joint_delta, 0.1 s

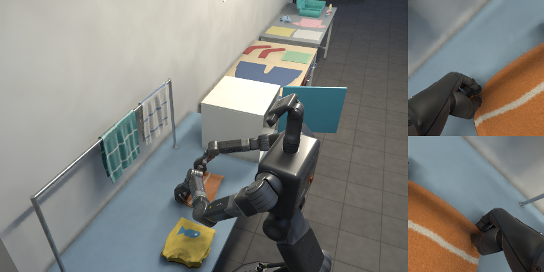R joints 43 30 -56 67 39 -55 26, 559 -218 18, -15 -2 -99, 98 13 -15, 2, tips 18 45 120, 17 63 125, 4 60 124, -13 56 122, -28 57 109. L joints 45 4 -64 63 17 -71 63, 528 5 19, -16 -2 -99, -98 -13 16, 1, tips 19 -45 120, 29 -61 126, 5 -62 126, -12 -55 122, -28 -57 109. Torso joints 393. Base. Camera -313 1127 1439, 44 -69 -58, -85 -53 -2

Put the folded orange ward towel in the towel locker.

R495510502520494496509498t504530482i503473489m501488495r500500500l500500500 L497507500520496491506499t502470482i491525489m500515494r500501500l500501500 B500500500
